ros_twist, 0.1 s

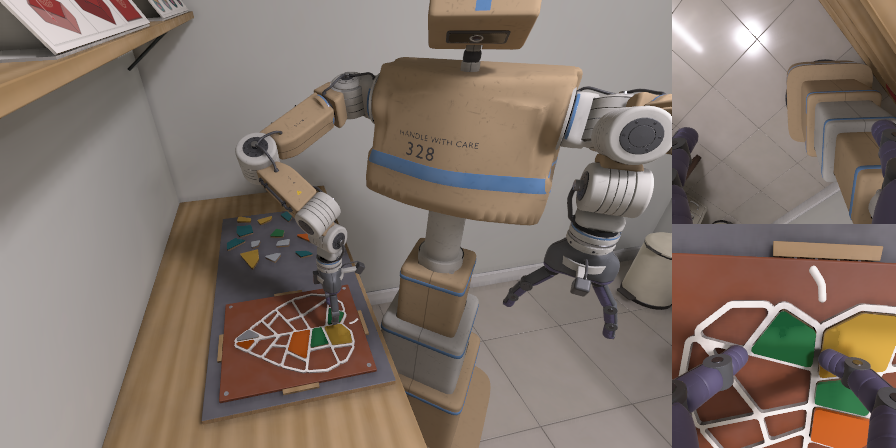R 304 -194 54, 0 0 -100, 76 65 0, 53, tips 0 -35 146, 0 34 147. L 324 262 284, 0 0 -100, 0 -100 0, 126, tips 0 75 146, 0 -74 147. Base. Camera 868 157 753, -72 -42 -55, -49 87 -3

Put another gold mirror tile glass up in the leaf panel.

right_twist: {linear: {x: -0.023, y: -0.088, z: 0.024}, angular: {x: 0.00, y: 0.00, z: 0.05}}
right_gripper: {position: 0.093}
right_thumb: {thumb_x: 0.000, thumb_y: -0.010, thumb_z: 0.002}
right_index: {index_x: 0.000, index_y: 0.009, index_z: 0.000}
left_twist: {linear: {x: 0.001, y: 0.005, z: -0.002}, angular: {x: 0.00, y: 0.00, z: 0.00}}
left_gripper: {position: 0.126}
left_thumb: {thumb_x: 0.000, thumb_y: 0.000, thumb_z: 0.000}
left_index: {index_x: 0.000, index_y: 0.000, index_z: 0.000}
cmd_vel: {linear: {x: 0.000, y: 0.000}, angular: {z: 0.00}}
